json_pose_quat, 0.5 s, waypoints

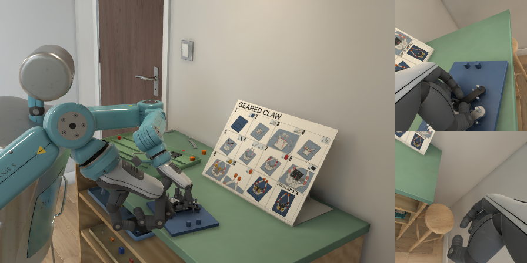R 490 -392 208, 0 0 -100, 99 15 0, 8, tips 18 30 107, 18 63 108, 6 43 74. L 528 33 20, -6 -13 -99, -98 21 3, 4, tips 17 -33 106, 19 -57 108, 6 -46 63. Base. Camera 576 -974 574, 0 95 -30, 100 1 5
{"right": {"position": [0.490, -0.392, 0.208], "rotation": [0.002, 0.653, 0.758, 0.001], "gripper": 0.008, "thumb": [0.018, 0.030, 0.107], "index": [0.018, 0.063, 0.108], "middle": [0.006, 0.043, 0.074]}, "left": {"position": [0.528, 0.033, 0.020], "rotation": [0.063, 0.628, -0.775, 0.031], "gripper": 0.004, "thumb": [0.017, -0.033, 0.106], "index": [0.019, -0.057, 0.108], "middle": [0.006, -0.046, 0.063]}, "base": [0.000, 0.000, 0.000]}

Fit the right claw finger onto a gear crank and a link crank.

{"left": {"position": [0.527, 0.033, 0.027], "gripper": 0.007, "thumb": [0.017, -0.030, 0.106], "index": [0.018, -0.063, 0.107], "middle": [0.006, -0.043, 0.072]}}
